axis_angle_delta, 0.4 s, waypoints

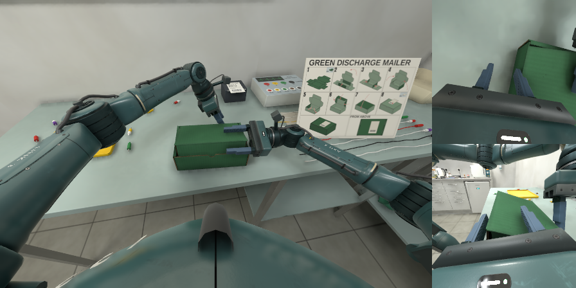R 451 -41 104, -8 100 -1, 97 8 23, 70. L 606 -23 67, 4 -44 -90, -100 -8 -1, 45. Base. Head 0 46. Camera 110 0 438, 70 0 -72, 0 -100 0

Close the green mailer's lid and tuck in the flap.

right position: -1.4 -0.2 -1.8; rotation: -0.09 1.00 0.00 13.6; gripper: 8.3
left position: 0.0 0.0 0.0; gripper: 4.5
